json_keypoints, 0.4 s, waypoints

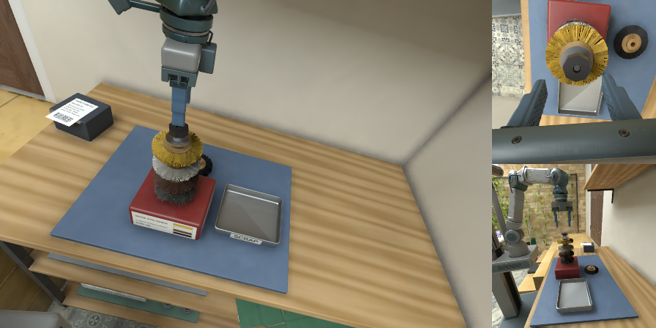R 433 -267 338, -1 1 -100, 100 1 -1, 60. Camera 51 -317 605, 70 -16 -70, -1 -98 22
{"arm": {"points": [434.3, -267.3, 457.8, 393.1, -267.2, 338.2, 472.9, -266.0, 337.4]}}

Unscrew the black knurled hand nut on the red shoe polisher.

{"arm": {"points": [435.8, -261.9, 407.8, 396.5, -270.5, 287.9, 474.3, -253.0, 287.7]}}
